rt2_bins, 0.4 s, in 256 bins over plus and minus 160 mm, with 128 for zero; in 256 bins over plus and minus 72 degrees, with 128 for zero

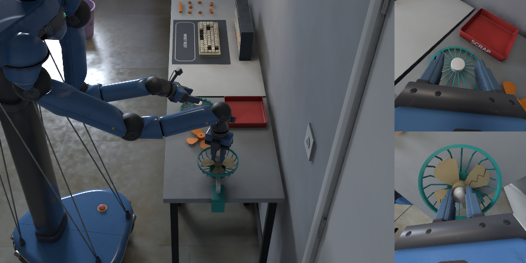R 648 -16 864, 0 0 -100, 97 -25 0, 24. L 502 363 849, 67 49 -55, 59 -81 0, 62. Camera 730 -1404 2251, -9 74 -67, 99 13 1

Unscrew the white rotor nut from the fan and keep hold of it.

0 128 128 128 128 128 213 254 128 128 128 128 128 128 87
